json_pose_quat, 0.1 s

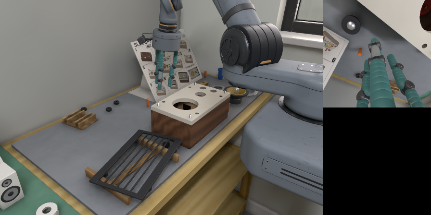R 587 -145 145, 8 3 -100, -98 19 -8, 44. Base. Camera 20 584 524, 55 -70 -47, -79 -62 0
{"arm": {"position": [0.587, -0.145, 0.145], "rotation": [0.043, -0.635, 0.771, -0.013], "gripper": 0.044}, "base": [0.000, 0.000, 0.000]}

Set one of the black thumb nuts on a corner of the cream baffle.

{"arm": {"position": [0.634, -0.116, 0.131], "rotation": [0.061, -0.676, 0.734, -0.029]}}
